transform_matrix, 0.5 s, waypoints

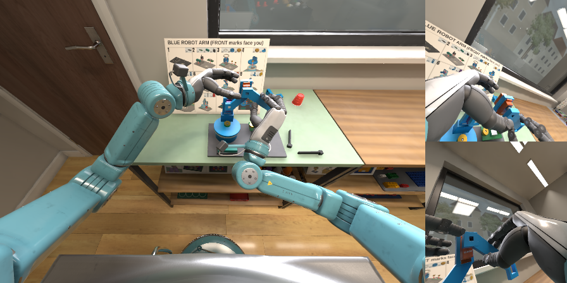R 518 -145 1019, 100 -2 3, -3 -64 77, 20, tips 14 15 125, 23 49 125, 5 51 125. L 550 -63 1038, -1 -98 -22, -100 1 0, 74, tips 15 -2 124, 24 -91 125, 7 -91 125. Base. Camera 174 0 1274, 59 0 -80, 1 -100 0
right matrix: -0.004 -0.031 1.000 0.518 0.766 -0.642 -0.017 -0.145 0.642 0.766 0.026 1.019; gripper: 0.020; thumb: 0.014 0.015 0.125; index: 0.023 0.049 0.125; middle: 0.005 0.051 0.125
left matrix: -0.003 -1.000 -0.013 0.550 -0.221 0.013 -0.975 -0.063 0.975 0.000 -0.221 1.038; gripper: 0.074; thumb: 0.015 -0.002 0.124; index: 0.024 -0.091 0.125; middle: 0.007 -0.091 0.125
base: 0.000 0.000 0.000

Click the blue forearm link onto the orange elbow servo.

right matrix: 0.003 -0.037 0.999 0.518 0.777 -0.628 -0.025 -0.145 0.629 0.777 0.027 1.019; gripper: 0.005; thumb: 0.016 0.039 0.120; index: 0.020 0.037 0.120; middle: 0.005 0.042 0.120
left matrix: 0.005 -1.000 -0.015 0.554 -0.212 0.013 -0.977 -0.084 0.977 0.008 -0.212 1.033; gripper: 0.058; thumb: 0.015 -0.011 0.124; index: 0.024 -0.083 0.125; middle: 0.006 -0.083 0.125
